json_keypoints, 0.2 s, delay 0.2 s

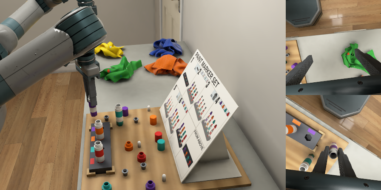R 441 115 105, 0 0 -100, -37 93 0, 27. L 456 397 243, 0 0 -100, 0 100 0, 128. Camera 496 -974 746, 12 86 -50, 99 -16 -4
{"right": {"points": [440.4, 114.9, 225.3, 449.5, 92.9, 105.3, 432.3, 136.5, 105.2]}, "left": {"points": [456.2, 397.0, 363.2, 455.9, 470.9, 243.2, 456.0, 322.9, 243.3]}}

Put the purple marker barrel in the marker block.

{"right": {"points": [461.2, 26.8, 244.8, 466.2, 17.7, 124.8, 455.8, 35.3, 124.8]}, "left": {"points": [456.2, 396.0, 363.5, 456.1, 470.1, 243.6, 456.1, 322.1, 243.4]}}
